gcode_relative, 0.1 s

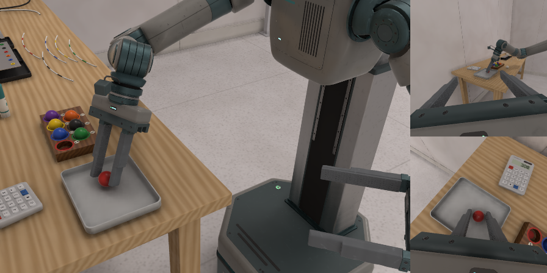R 686 40 31, 42 20 -88, 43 -90 0, 43. L 471 442 171, 62 -78 -7, -78 -62 8, 128. Camera 868 733 608, -44 -70 -57, -85 53 1

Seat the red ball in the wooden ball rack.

T1 G91 G1 X0.0 Y0.0 Z0.0 A0.0 B0.0 C0.0 S29.4
